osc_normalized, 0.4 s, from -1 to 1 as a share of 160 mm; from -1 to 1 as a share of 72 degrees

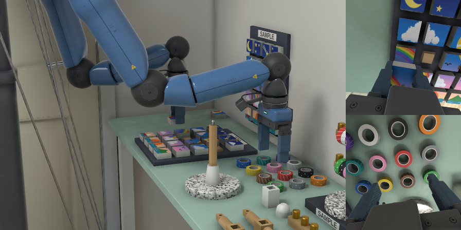R 549 -362 77, 0 0 -100, 0 -100 0, 94. L 427 40 77, 0 1 -100, -8 -100 -1, 41. Base. Camera -149 -1628 568, 31 91 -26, 95 -32 -1

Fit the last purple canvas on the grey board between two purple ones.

[0.000, 0.000, 0.000, 0.000, 0.000, 0.000, -1.00, 0.102, -0.314, -0.086, 0.004, 0.000, 0.030, 0.33, 0.000, 0.000, 0.000]
